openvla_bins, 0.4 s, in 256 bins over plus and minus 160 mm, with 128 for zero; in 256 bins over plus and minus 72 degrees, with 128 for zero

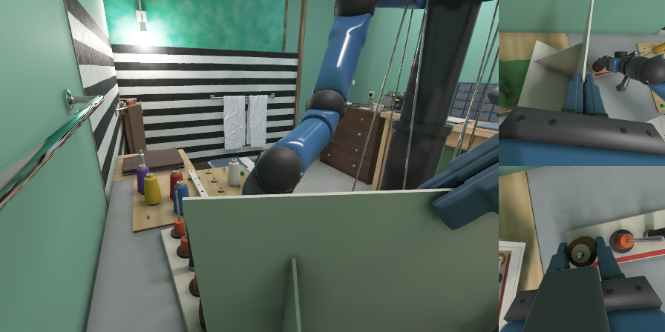R -62 199 428, -49 87 10, -41 -33 85, 44. L 151 27 190, -73 60 33, -4 -52 85, 7. Base. Camera 443, 2 -93 -36

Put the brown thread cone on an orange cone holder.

128 130 129 128 128 128 91 128 128 128 128 128 128 0 128 128 128
